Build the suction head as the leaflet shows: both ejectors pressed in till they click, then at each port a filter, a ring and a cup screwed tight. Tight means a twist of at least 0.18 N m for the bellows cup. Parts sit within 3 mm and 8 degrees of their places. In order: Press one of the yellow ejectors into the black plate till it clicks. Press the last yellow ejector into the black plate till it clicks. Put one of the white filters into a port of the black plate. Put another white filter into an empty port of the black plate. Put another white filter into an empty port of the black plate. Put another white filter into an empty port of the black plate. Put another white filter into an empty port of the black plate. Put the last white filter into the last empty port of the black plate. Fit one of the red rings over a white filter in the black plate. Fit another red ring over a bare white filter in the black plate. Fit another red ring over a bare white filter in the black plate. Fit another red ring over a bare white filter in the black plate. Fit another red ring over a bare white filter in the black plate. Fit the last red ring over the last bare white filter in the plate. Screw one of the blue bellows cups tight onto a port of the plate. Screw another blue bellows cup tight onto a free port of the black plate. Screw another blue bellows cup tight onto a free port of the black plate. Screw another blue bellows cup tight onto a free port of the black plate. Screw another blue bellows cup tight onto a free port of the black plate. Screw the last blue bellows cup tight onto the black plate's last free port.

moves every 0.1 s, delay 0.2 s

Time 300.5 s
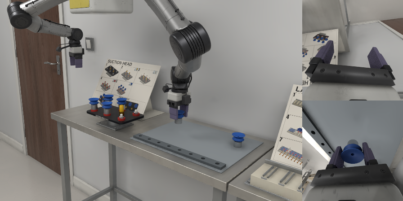C515 R526606557500600500567500574050e528522483 L389573688500600500450500586094e339502629

R460490524500456500500
R461490524500455500500
R461489524500455501500
R461489523500455501500
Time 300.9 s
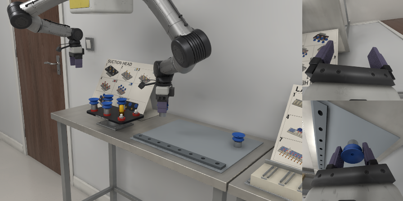C515 R510601567500600500508500600050e530527492 L389573688500600500450500586094e339502628

R461490523500455500500
R461490524500456500500
R464491523500458500500
R469494519500462500500
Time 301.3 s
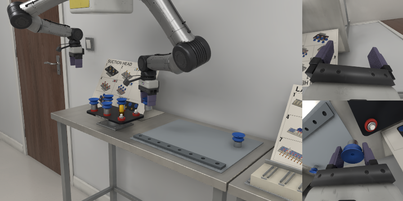C515 R493597578500600500445500583050e532533505 L389573688500600500450500586094e339502628

R478502513500474500500
R487509507499487501500
R495510503
R499507501500499500500
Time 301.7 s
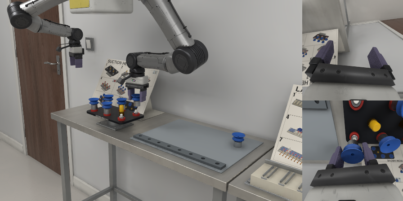C515 R482596585500600500413500549050e533537521 L389573688500600500450500586094e339502628

R500503500
hold
hold
hold
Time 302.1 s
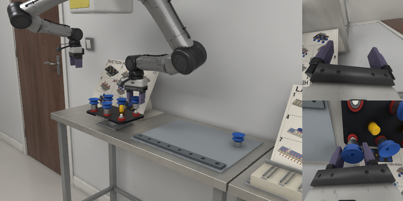C515 R481599585500600500412500547050e532538523 L389573688500600500450500586094e339502628

R500507500
R500514500
R499514500
R500509500500504500500
R500505500500524500500
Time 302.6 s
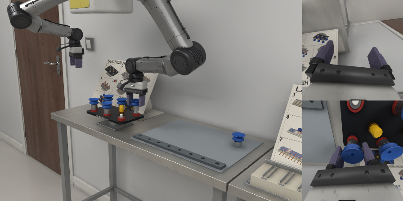C515 R481602585500600500412500548050e532539523 L389573688500600500450500586094e339502628

R499502500500546500500
R499502500500558500500
R499502500500560500500
R499502500501560500500
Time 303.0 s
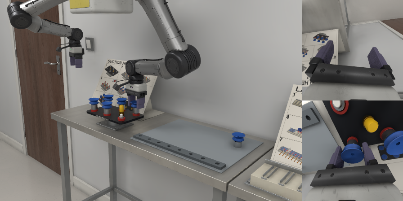C515 R481604586500600500441500581050e526541519 L389573688500600500450500586094e339502628

R499502500501560500500
R499502500500561500500
R499502501500561500500
R499502501500560500500
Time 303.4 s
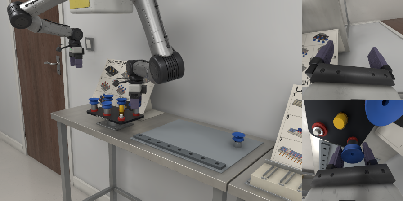C515 R481604585500600500523500597050e512545510 L389573688500600500450500586094e339502628

R499501501500560500500
R499501501501560500500
R499501501500561500500
R500501501500561500500
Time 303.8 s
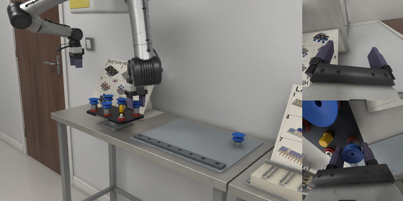C515 R481604585500600500589500545050e494548505 L389573688500600500450500586094e339502628

R500501501500561500500
R500501501500560500500
R500501501500560500500
R500501501500560500500
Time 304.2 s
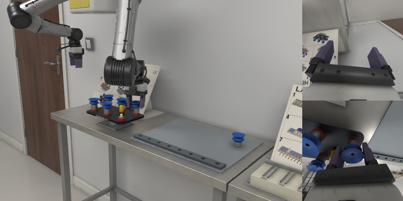C515 R481604585500600500592500460050e472548505 L389573688500600500450500586094e339502628

R501501501500560500500
R501501501500561500500
R501501501500561500500e449485531
R501501500500560500500e455484533
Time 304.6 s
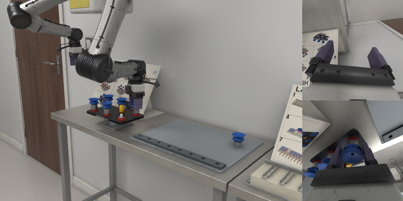C515 R481604585500600500528500404050e449545511 L389573688500600500450500586094e339502628

R501502500500556500510e470488525
R501501500500536500500
R501501499500514500500
hold
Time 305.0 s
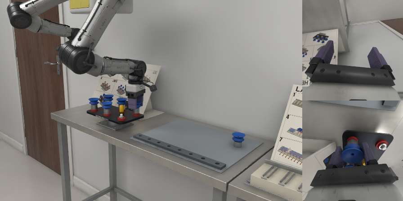C515 R481604586500600500450500414050e431539524 L389573688500600500450500586094e339502628

hold
hold
hold
hold
R500500501500477500500e520509483
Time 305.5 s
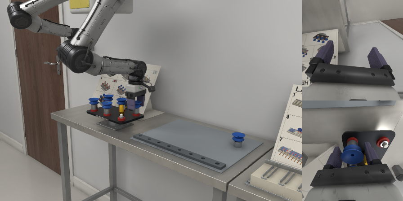C515 R481604585500600500445500417060e429538525 L389573688500600500450500586094e339502628

R499500502500453500500
R501500500500442499500
R500500500500442500500
R500500500500442500500e555514475
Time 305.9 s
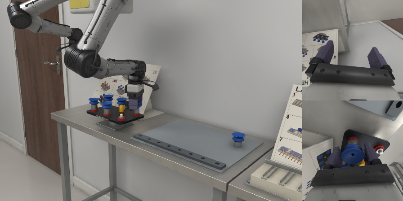C515 R481604586500600500485500401060e437541519 L389573688500600500450500586094e339502629

R501501500500442500500
R501501500500442500500
R500500500500442501500
R500500500500442501500
